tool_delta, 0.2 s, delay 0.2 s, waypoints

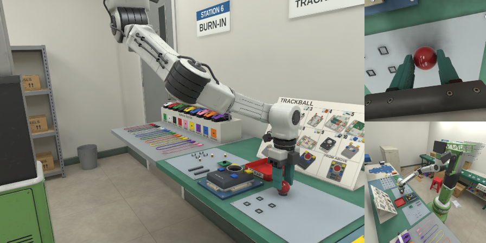R 311 400 797, 0 100 0, 87 0 50, 43. Base. Camera 440, -1 22 98, 100 5 0

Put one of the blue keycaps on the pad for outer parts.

R500500485500500501511 B500500500
